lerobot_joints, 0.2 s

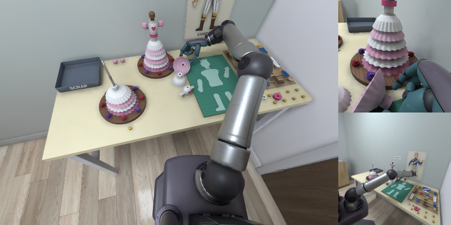R joints 19 65 30 40 31 90 -62, 652 85 43, -44 40 -81, 42 88 20, 23, tips 15 20 124, 15 73 125, 6 44 74, -10 41 66, -21 39 59. Torso joints 436. Base. Camera 11 155 546, 51 2 -86, 3 -100 0
{"j1.pos": 18.7, "j2.pos": 64.6, "j3.pos": 29.6, "j4.pos": 39.9, "j5.pos": 31.0, "j6.pos": 90.0, "j7.pos": -61.6, "grip.pos": 24, "thumb_x.pos": 15.1, "thumb_y.pos": 20.3, "thumb_z.pos": 124.0, "index_x.pos": 15.4, "index_y.pos": 73.4, "index_z.pos": 125.1, "middle_x.pos": 6.3, "middle_y.pos": 43.9, "middle_z.pos": 73.9, "ring_x.pos": -9.6, "ring_y.pos": 40.5, "ring_z.pos": 66.0, "little_x.pos": -21.1, "little_y.pos": 38.6, "little_z.pos": 59.3, "t1.pos": 436.3, "forward.pos": 0.0, "left.pos": 0.0, "turn_left.pos": 0.0}

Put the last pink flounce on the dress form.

{"j1.pos": 19.2, "j2.pos": 63.1, "j3.pos": 29.2, "j4.pos": 44.8, "j5.pos": 31.0, "j6.pos": 86.3, "j7.pos": -61.8, "grip.pos": 20, "thumb_x.pos": 15.1, "thumb_y.pos": 24.3, "thumb_z.pos": 124.0, "index_x.pos": 15.4, "index_y.pos": 69.4, "index_z.pos": 125.0, "middle_x.pos": 6.3, "middle_y.pos": 43.9, "middle_z.pos": 73.7, "ring_x.pos": -9.7, "ring_y.pos": 40.6, "ring_z.pos": 65.7, "little_x.pos": -20.9, "little_y.pos": 38.6, "little_z.pos": 59.2, "t1.pos": 436.2, "forward.pos": 0.0, "left.pos": 0.1, "turn_left.pos": 0.0}
